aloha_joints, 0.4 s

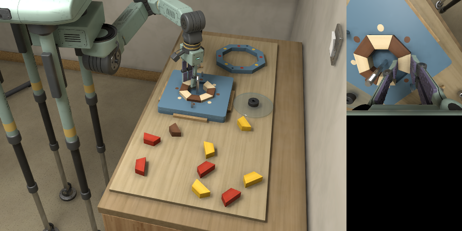R joints -76 100 70 132 68 98 84, 550 46 923, -1 -1 -100, -61 80 0, 29. Torso joints 613. Base. Camera 616 -1156 1771, -8 76 -65, 99 11 0
[-1.334, 1.744, 1.214, 2.304, 1.189, 1.709, 1.462, 0.24, 0.613, 0.000, 0.000, 0.000]

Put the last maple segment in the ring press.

[-1.337, 1.741, 1.217, 2.308, 1.193, 1.707, 1.462, 0.36, 0.613, 0.000, 0.000, 0.000]
